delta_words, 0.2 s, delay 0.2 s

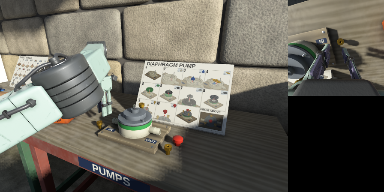R -179 283 648, 0 100 0, -78 0 63, 36. Base. Camera 372, 0 33 95, 100 1 0

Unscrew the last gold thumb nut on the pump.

R right 58 up 31 away 3 cw 51 B500500500
